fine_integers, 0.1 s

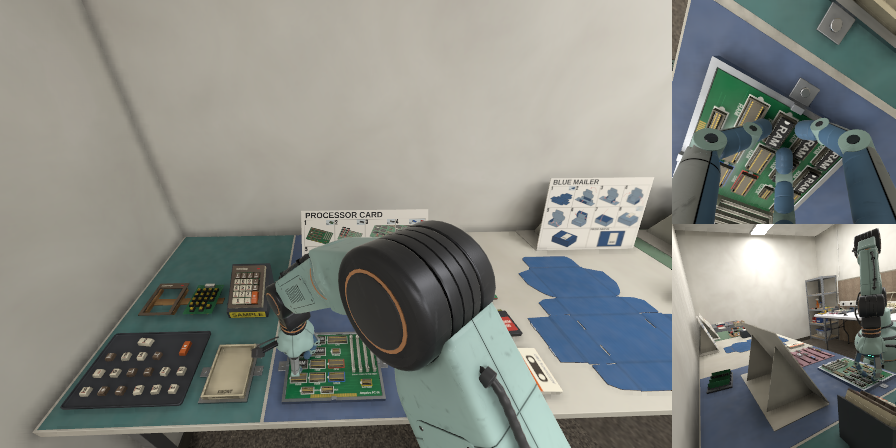R 407 291 30, -1 0 -100, 100 0 -1, 27, tips 0 -22 147, 17 11 146, -18 11 146. Base. Camera 63 207 690, 83 -3 -56, -4 -100 0
40674,29115,3000,-22204,-22157,130,2660,0,-2225,14689,1748,1108,14597,-1803,1067,14610,0,0,0

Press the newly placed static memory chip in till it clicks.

40674,29114,3100,-22204,-22161,131,2815,0,-2287,14686,1849,1168,14597,-1869,1084,14611,-6,0,0
